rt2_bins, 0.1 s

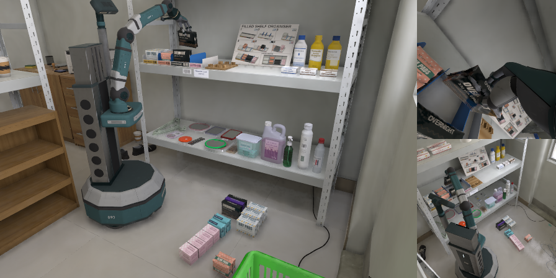R 442 419 1151, 32 8 -94, 46 85 23, 19, tips 15 29 125, 22 63 126, 4 64 125. Base. Camera 683 -1653 1253, -4 92 -40, 100 4 -1

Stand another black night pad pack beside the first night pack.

0 128 128 123 122 132 128 243 128 128 128 128 128 128 128 128 128 128 128 128
